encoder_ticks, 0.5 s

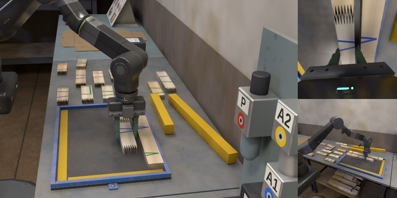R joints 36 66 49 0 65 -126, 574 -452 27, 0 0 -100, 100 2 0, 42. Torso joints 501. Base. Camera 448 -1495 619, 17 90 -41, 98 -17 2
2454,2801,2604,2045,2785,609,42,501,0,0,2048

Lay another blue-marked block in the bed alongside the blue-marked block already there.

2442,2787,2636,2046,2769,627,57,500,0,0,2048
